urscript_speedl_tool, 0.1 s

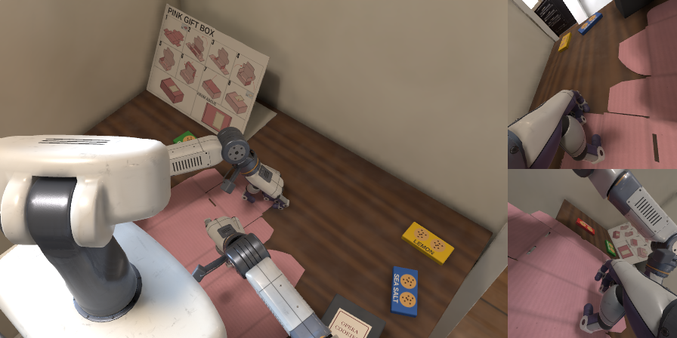R -95 1067 592, -6 98 17, -46 -18 87, 31, tips 16 15 107, 16 78 108, 6 44 74, -10 40 66, -21 39 60. L 13 1107 739, -12 99 3, -96 -12 24, 30, tips 16 -16 107, 16 -77 107, 6 -44 74, -10 -40 66, -21 -39 60. Base. Camera 1866, -1 79 61, 100 1 0

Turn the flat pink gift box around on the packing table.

speedl(in_tool([0.012, 0.010, 0.073, -0.08, 0.07, -0.01]), a=5) # right
rq_move(173) # right
set_thumb([0.000, 0.000, 0.000]) # right
set_index([0.000, 0.000, 0.000]) # right
set_middle([0.000, 0.000, 0.000]) # right
set_ring([0.000, 0.000, 0.000]) # right
set_little([0.000, 0.000, 0.000]) # right
speedl(in_tool([0.000, 0.000, 0.000, 0.00, 0.00, 0.00]), a=5) # left
rq_move(171) # left
set_thumb([0.000, 0.000, 0.000]) # left
set_index([-0.002, -0.010, 0.000]) # left
set_middle([0.000, 0.000, 0.000]) # left
set_ring([0.000, 0.000, 0.000]) # left
set_little([0.000, 0.000, 0.000]) # left
set_base([0.000, 0.000, 0.00])
